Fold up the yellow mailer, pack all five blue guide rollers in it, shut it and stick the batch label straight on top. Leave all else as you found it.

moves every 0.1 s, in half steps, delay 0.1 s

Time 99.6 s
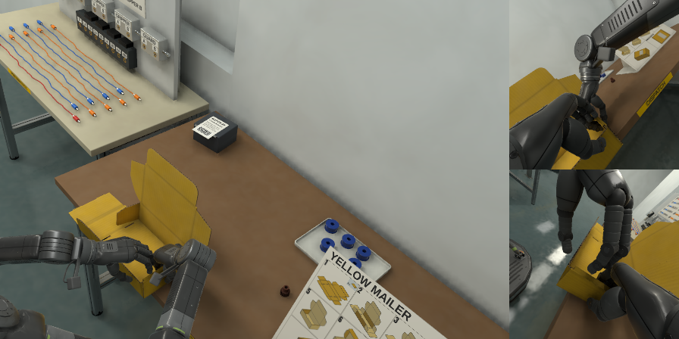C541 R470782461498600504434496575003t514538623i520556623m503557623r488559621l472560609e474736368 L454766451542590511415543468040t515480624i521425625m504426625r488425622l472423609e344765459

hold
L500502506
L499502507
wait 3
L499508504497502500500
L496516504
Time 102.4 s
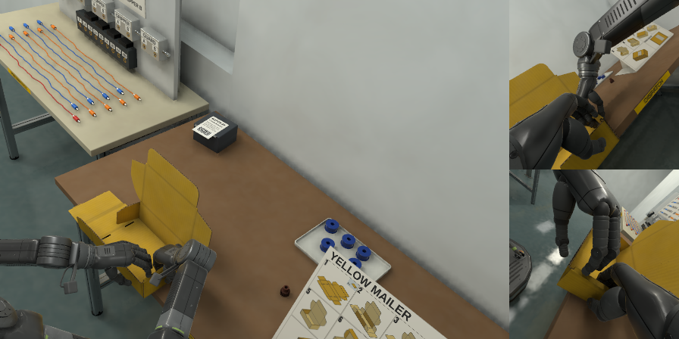C541 R470782461498600504434496575003t514538623i520556623m503557624r488559621l472560609e474736369 L453770451545588510417546470040t515480624i521425625m504426625r488425622l472423609e339765459

R497520500t503518493i500494498m501497499r500498500l500499500
Rt503514495i500496499m501499499r500499500
R497522500t502511497i500498500m500499500 Li500504500
R497524500t502509498i500499500m500500501
R499522499t502507498
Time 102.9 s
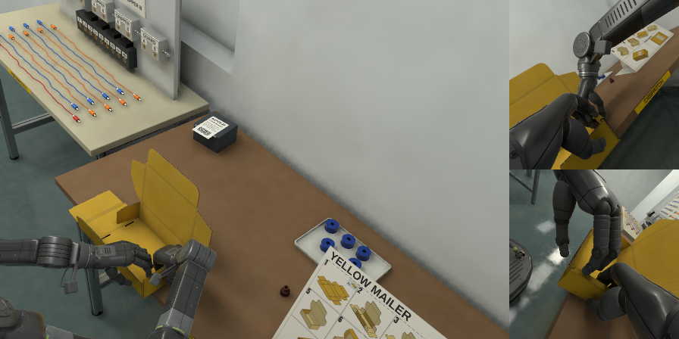C541 R470783461498600503435496576005t514537623i521557624m504558624r488559622l472560609e474737369 L453770451546588510417546470040t515480624i522425625m504426625r488425622l472423609e339765459

R499520499t502506499i500500499
R500518500
Rt502505499i500501500m500501500r499500500 Li499503500
hold
Ri500502501
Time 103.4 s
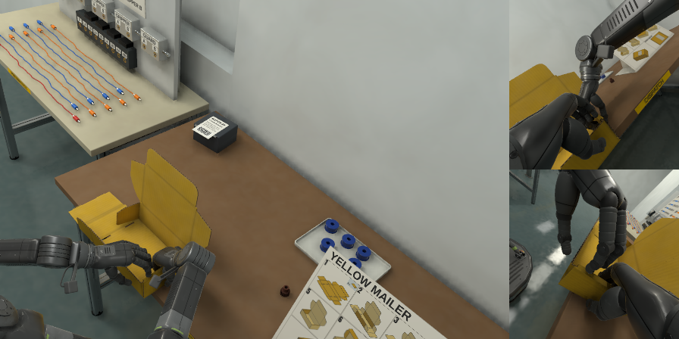C541 R469785461498600503435496576006t514536624i521557623m504558624r488559621l472560609e473737369 L453770451545588510417546470040t515480624i521425625m504426625r488425622l472423609e339765459

Rt501505498 Li500504501
Rm500502501
Rr501500500
Rr501499500l500500501 L502526504
L502518504i501504500
Rl500499500 L500508503
R500510500i500503501l500498499 L503496503
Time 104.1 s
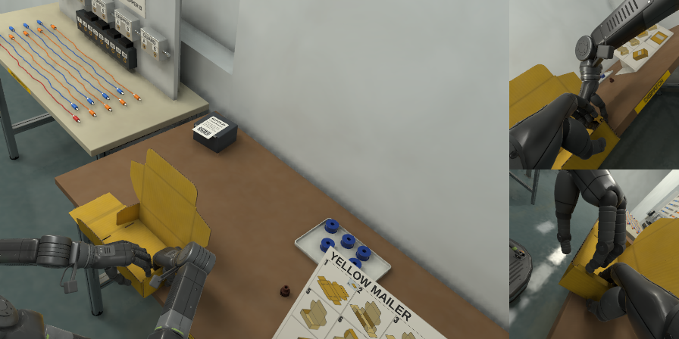C541 R469785461498600503435496576007t514535624i521557623m504558624r488559622l472560610e473737369 L453770451545589510416546470040t515480624i521425626m504426625r488425622l472423609e339765459

R500504500 L501486501
R499498501 L501472501
R497494503 L500464500i500499500
R497494503 L499474501i500497500
R500496500501500499500i500498500
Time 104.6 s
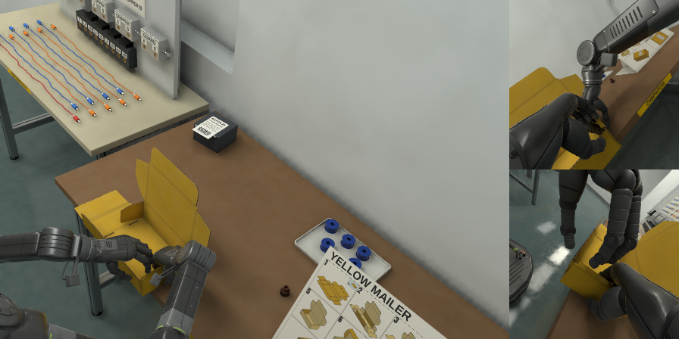C541 R469784461497600502435497576007t515537623i521560624m504560625r488559622l472559609e473737369 L453765451542590510415543469038t515480624i521428626m504426625r488425622l472423609e343765459

R500498500t500503499
Rm500499500l501500500
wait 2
R499498499 L497498497
R497498497l499500500 L496496496
hold
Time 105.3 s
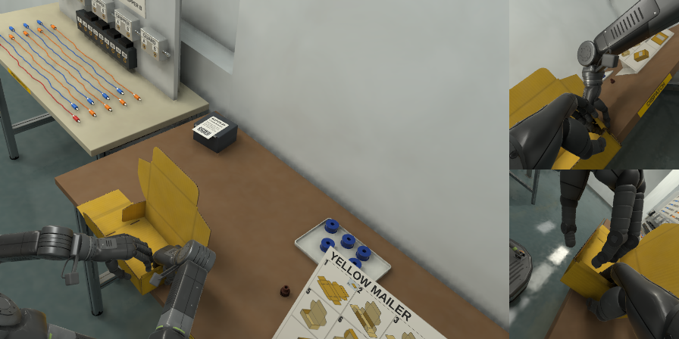C541 R469784461498600503435496576007t515537623i521559625m504559625r488559622l473559609e473737369 L453764451542590510415543469039t515480624i521426626m504426625r488425622l472423609e343765459

hold
Rl500499500
hold
Rt499502500i500499500 L488496511497496503500t500504500i500496500m500496500r500497500l500496500e496498513
R500494500t500501500i500499500l500501500 L457488542492488509500t500509500i500490500m500491500r500491500l500491500e485490546
R499490501t500499500i500501500m500501500r500501500 L427478575489478515500t500514500i500486500m500486500r500486500l500487500e472486558
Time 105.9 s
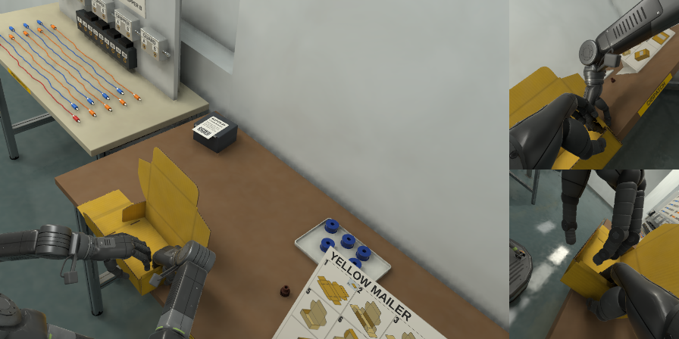C541 R469784461498600503435496576007t515537624i521559625m504559625r488559622l472559609e473737368 L451764452540591509415541467043t515482624i521424626m504424625r488423622l472421609e343765460

R497488503t500499500i500502500m500502500r500502500l500502500 L411472590488474519500t500517500i500483500m500484500r500483500l501487499e464488549
R494490503t500498500i500503500m500503500r500503500l500503500 L413476588488474519500t500518500i499485500m500483500r500483500l501488496e465490536
R496492504t500498500i500503500m500503500r500503500l500503500 L417482592488474519500t500518499i499486500m500482500r500484500l501490495e466488534
R497496506497502500500t500492500i500507500m500507500r500509500l500508500 L422488599488474519500i500491499r500491500e465484539
R495498509496502499500t500486500i500512500m500512500r500513500l500510500 L430496604488474519500i500493499r500493499e467482540
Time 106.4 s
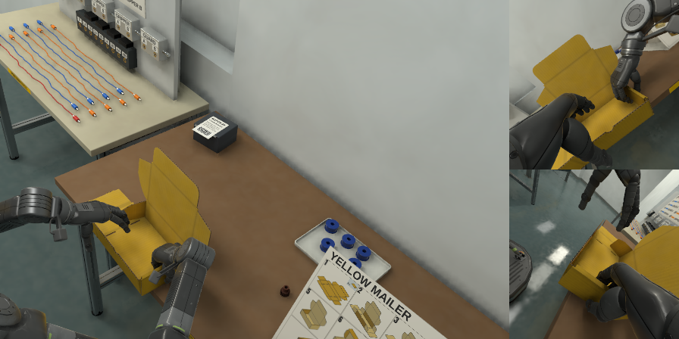C541 R469782462498600503435496576014t515534624i521563625m504563625r488563622l473563609e474737369 L429759474524597506420523445096t515509624i521399625m504397626r488398622l474404606e334762471

R492498512497502497500t500482500i500516500m500515500r500512500l499517500 L435504611488474519500l498494497e465480541
R491498513497502497500t500481500i500518500m500517500r500513500l499520500 L439508612490476518500l498494497
R492500512t500485500i500514500m500514500r500513500l501514500 L446506599491478516500l498494497
R496512507499500499500r500511500 L468502557
R499522501l501503499
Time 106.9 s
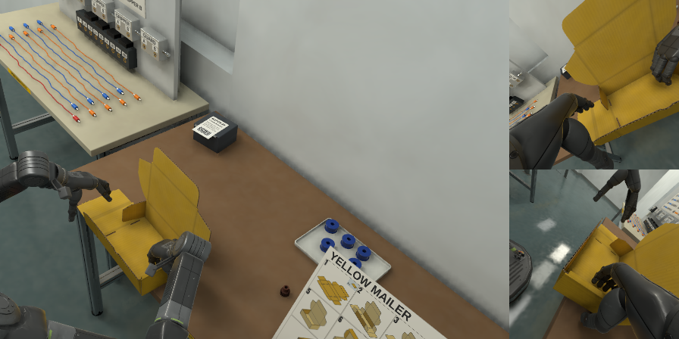C541 R467782465500600500436500577061t515509624i521586625m504585625r488584622l472587610e473736372 L412760501509600499431506427096t515512623i521396625m504394626r487393621l472397603e325756481

R500528497
R500526497
hold
Ri500501501
Rm499502502
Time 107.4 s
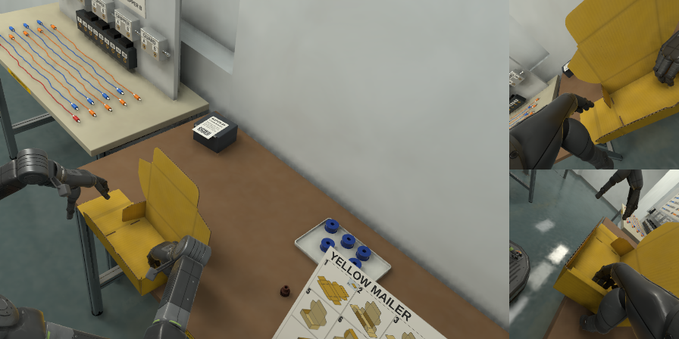C541 R467785465499600502436497577064t515507624i521586625m504586624r488587622l473590609e472737373 L411760501509600499431506427096t515512623i521396625m504394626r487393621l472396602e324756482

hold
Ri500502501
Rm499503501
L503500503
R500524497i500503500m499504501 L504500504
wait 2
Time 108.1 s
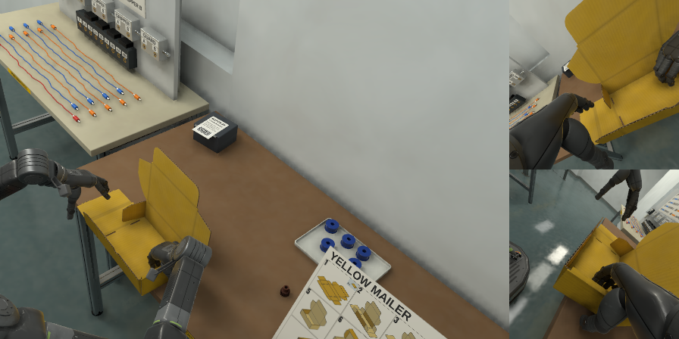C541 R467785465498600503436497577064t515507624i521586626m504586625r488587622l473590609e472738372 L412760501509600500431506427096t515512623i521396625m504394626r487393621l472396602e324756482

hold
Ri499503500
Rm499504502
Ri499504500
Rm499505502
R500524497
hold
hold
Ri500504499m499506501
Ri500505499
Rm499506502
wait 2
Rt501499501i500498501
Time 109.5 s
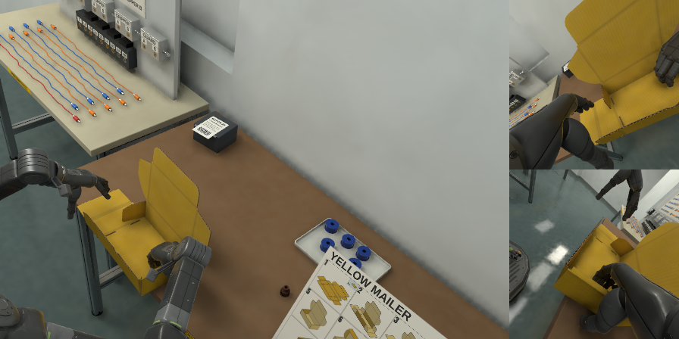C541 R467785465499600503436497576067t515507624i521591625m504587624r488587622l473590609e472738372 L412760501509600500431506427096t515512623i521396625m504394626r487393621l472396602e324756482

Ri500497501
Ri500496501m499507503
Rm499508503
Ri500496500
Ri500496500m499509503
Ri500496500m499510503
Ri500496500
Rt500500499m498510502
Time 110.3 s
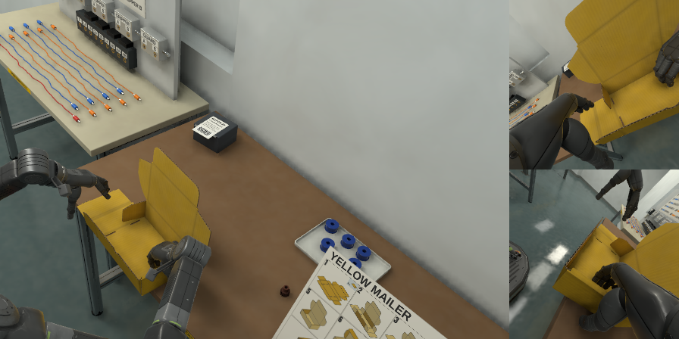C541 R467785465499600503436497577066t515506625i521588625m504586625r488587622l473590609e472738372 L412760501509600500431506427096t515512623i521396625m504394626r487393621l472396602e324756482

Rm498511503
Rm498511502
hold
Rm498511502
Ri500499500m498512502
hold
L503510508
Ri501499500m498512502 L509542532500508500500
L510576552500516500500
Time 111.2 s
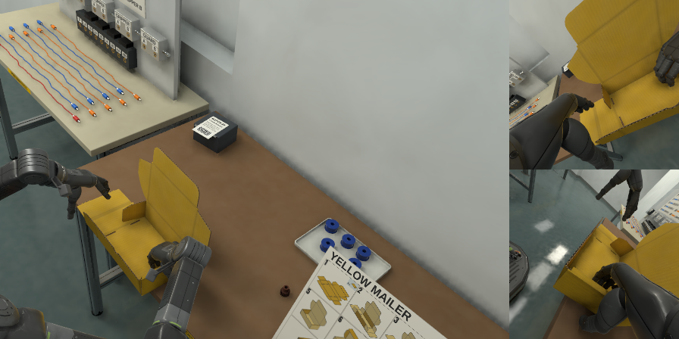C541 R467785465499600503436497577066t515506624i521587625m504587625r488587622l473590609e472738372 L412760501509600500431506428096t515512623i521396625m504394626r487393621l472396602e324756482

Rm498512502 L509590543
L513580525499504499500
L527548521
L538518529
L548502533
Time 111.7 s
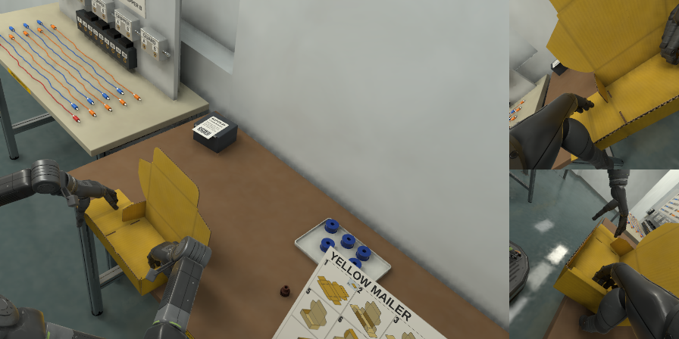C541 R467785465499600503436497577066t515506624i521587625m504587625r488587622l473590609e472738372 L415778510509600498426505433096t515512623i521396625m504394626r487393621l472396602e319756480

L551500524
Rm498513502 L555500499
Ri500500501 L557500470
L555502450
Ri499500500 L555500442
